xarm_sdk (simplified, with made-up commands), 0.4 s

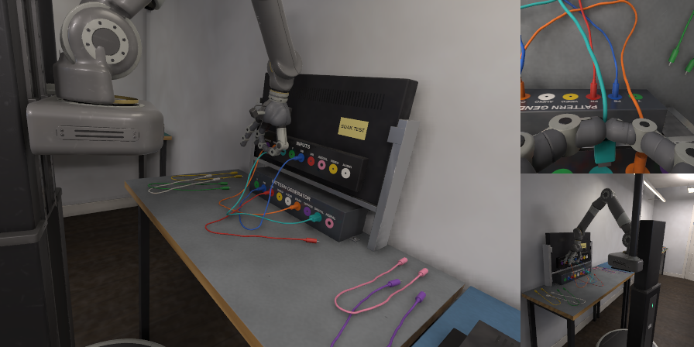R 531 190 192, 1 16 -99, -24 96 15, 0, tips 0 -13 158, 30 100 174, 0 7 161, -30 100 174. Base. Camera 93 -637 391, 43 85 -28, 90 -42 11
arm.set_servo_cartesian([531.4, 190.1, 192.0, 171.2, 2.7, -166.5])
arm.set_gripper_position(0)
arm.move_thumb(0.0, -12.7, 157.9)
arm.move_index(30.3, 100.2, 173.6)
arm.move_middle(0.0, 6.6, 161.1)
arm.move_ring(-30.3, 100.1, 173.6)
base.move(0.0, 0.0, 0.0)

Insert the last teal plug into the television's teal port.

arm.set_servo_cartesian([534.9, 190.1, 192.5, 170.9, 2.3, -166.5])
arm.set_gripper_position(2)
arm.move_thumb(0.0, -1.7, 151.9)
arm.move_index(30.3, 91.9, 177.8)
arm.move_middle(0.0, -12.4, 149.1)
arm.move_ring(-30.3, 91.1, 177.6)
base.move(0.1, 0.0, 0.0)
